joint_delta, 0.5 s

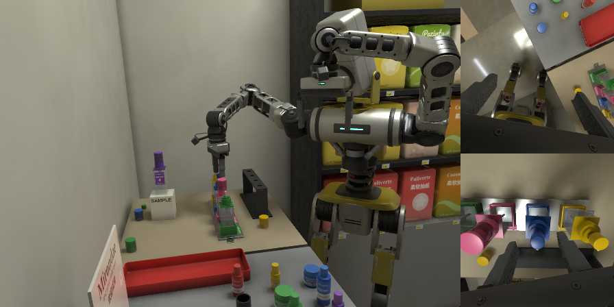R joints 55 125 -63 126 -76 76 -140, 209 -475 997, 0 0 -100, -58 -81 0, 56. L joints 138 6 -106 70 138 -98 61, 404 -10 1237, 0 0 -100, 0 -100 0, 110. Torso joints 421. Base. Camera 1290 244 1395, -83 -51 -24, -51 86 -5

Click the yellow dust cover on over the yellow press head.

R470435623584546574612500 L499500500500500500500500 B500500500
